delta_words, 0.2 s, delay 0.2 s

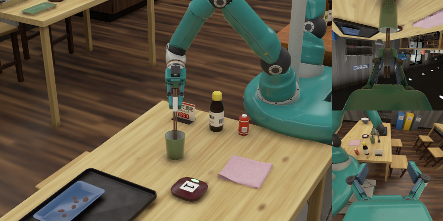R 201 654 2248, -52 31 -80, -85 -11 51, 96. L 15 855 1657, -3 50 -87, 100 0 -3, 16. Camera 1020, -1 47 88, 100 2 0

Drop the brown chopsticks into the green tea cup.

R right 0 L right 0 open 40
